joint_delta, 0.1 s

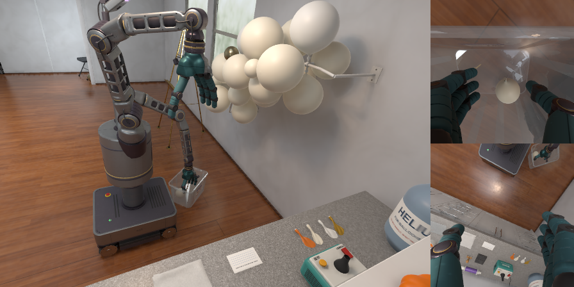R joints 19 -16 -16 83 -21 99 -66, 264 -632 1381, -1 0 -100, 90 43 -1, 202, tips 0 -119 232, 37 116 235, 0 116 235, -37 116 235. L joints 15 110 -6 63 -82 13 110, 546 149 166, 2 -1 -100, -76 -65 -1, 128, tips 0 79 232, 37 -77 235, 0 -77 234, -37 -77 235. Torso joints 28. Camera -78 -1559 1774, 40 77 -51, 91 -41 9

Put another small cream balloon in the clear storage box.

R500501499498501501499500t500500500i500500500m500500500r500500500 L449435470600456475599501t500501500i500500500m500500500r500500500
